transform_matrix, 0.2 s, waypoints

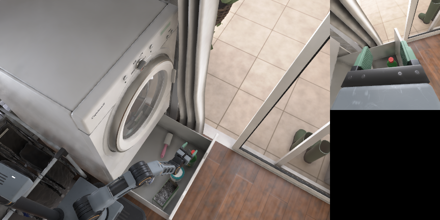R 691 -262 565, 95 -15 -27, -16 -99 0, 70. Camera 67 -384 2212, 42 22 -88, 52 -85 4
matrix: 0.269 -0.156 0.951 0.691 -0.043 -0.988 -0.150 -0.262 0.962 0.000 -0.272 0.565; gripper: 0.070

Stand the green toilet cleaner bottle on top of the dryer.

matrix: 0.268 -0.156 0.951 0.691 -0.043 -0.988 -0.150 -0.262 0.962 0.000 -0.272 0.543
